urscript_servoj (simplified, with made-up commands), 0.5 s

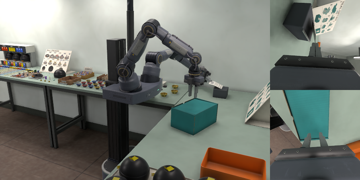R joints -15 39 -9 87 -17 58 -56, 519 -155 999, -1 0 -100, 96 -28 -1, 28. L joints 87 70 43 53 25 78 -33, 431 579 899, 74 -63 -22, 17 -14 98, 0. Torso joints 575. Base. Camera 958 -1512 1475, -51 81 -30, 85 53 -1
right: servoj([-0.2662, 0.6890, -0.1521, 1.5244, -0.2954, 1.0113, -0.9781])
right: rq_move(189)
left: servoj([1.5110, 1.2156, 0.7519, 0.9248, 0.4281, 1.3651, -0.5797])
left: rq_move(255)
set_torso([0.575])
set_base([0.000, 0.000, 0.0000])

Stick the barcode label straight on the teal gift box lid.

left: servoj([1.5767, 1.0548, 0.7901, 1.1270, 0.4755, 1.3052, -0.5580])
left: rq_move(254)
set_base([0.000, 0.000, 0.0001])
